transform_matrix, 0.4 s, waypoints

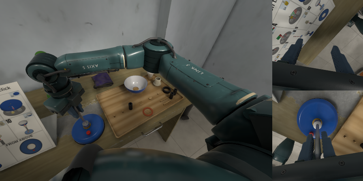R 407 100 145, 1 0 -100, 77 -64 1, 18. L 381 361 300, 1 0 -100, -85 -52 -1, 64. Base. Head -22 45. Camera 105 -30 502, 66 -26 -71, -37 -93 0
right matrix: 0.635 0.772 0.013 0.407 0.772 -0.635 0.001 0.100 0.009 0.009 -1.000 0.145; gripper: 0.018
left matrix: 0.519 -0.855 0.012 0.381 -0.855 -0.519 0.001 0.361 0.005 -0.011 -1.000 0.300; gripper: 0.064
base: 0.000 0.000 0.000
head: -0.380 0.784

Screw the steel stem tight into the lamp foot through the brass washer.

right matrix: 0.300 0.954 0.009 0.407 0.954 -0.300 -0.002 0.100 0.001 0.009 -1.000 0.145; gripper: 0.001
